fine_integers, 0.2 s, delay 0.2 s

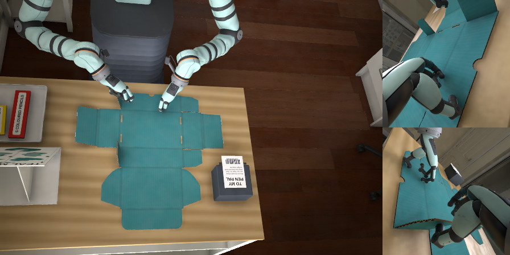R 431 -37 56, 22 21 -95, 56 77 30, 26, tips 13 12 91, 13 66 91, 5 37 62. L 417 124 1, 1 -1 -100, -85 52 -1, 26, tips 14 -14 91, 13 -67 91, 5 -37 62. Base. Camera 1066 -64 1221, -40 21 -89, 7 98 19
43072,-3668,5594,9324,28185,4111,2612,1280,1241,9068,1334,6556,9104,506,3671,6240,41687,12433,69,-15354,27364,-151,2580,1364,-1353,9064,1300,-6716,9130,507,-3670,6220,0,0,0

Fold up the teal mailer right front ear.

43859,212,4809,12758,26215,2575,2527,1516,1274,9029,1306,6607,9186,488,3661,6275,41657,12752,-979,-15437,27387,-19,3616,1722,-880,9239,1135,-7748,9416,508,-3670,6200,0,-3,-2
